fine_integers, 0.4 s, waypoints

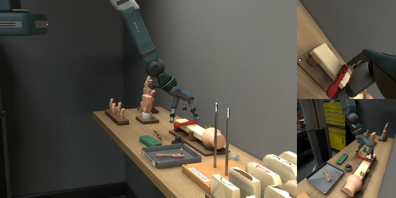R 701 2 83, 9 -23 -97, 95 30 1, 68, tips 15 -12 123, 15 98 126, 7 45 63. Camera 500 -1537 458, 3 98 -19, 100 -4 0
70133,213,8329,17292,23634,-1980,6840,1537,-1183,12309,1518,9848,12595,661,4465,6252

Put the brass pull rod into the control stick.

65208,1469,10088,18017,22270,329,4788,1551,1084,11347,1515,10102,12509,660,4372,7435
